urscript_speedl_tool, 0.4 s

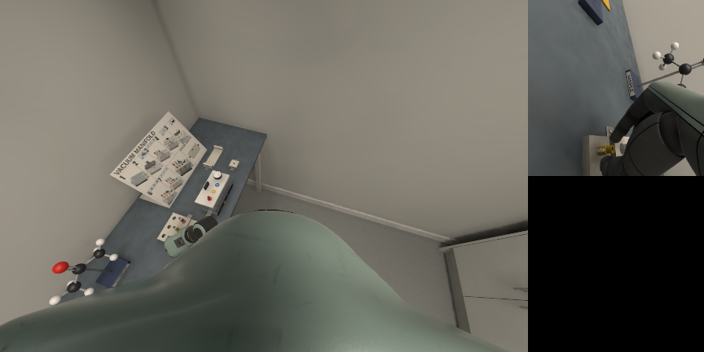R -373 846 155, -31 90 30, -82 -9 -57, 11, tips 20 35 148, 21 77 150, 8 53 90, -13 48 80. Base. Camera 1749, 0 86 52, 100 0 0

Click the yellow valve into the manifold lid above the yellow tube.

speedl(in_tool([0.000, 0.000, 0.000, 0.00, 0.00, 0.00]), a=5)
rq_move(248)
set_thumb([0.000, 0.009, 0.000])
set_index([0.002, -0.013, 0.000])
set_middle([0.000, 0.000, 0.000])
set_ring([0.000, 0.000, 0.000])
set_base([0.000, 0.000, 0.000])
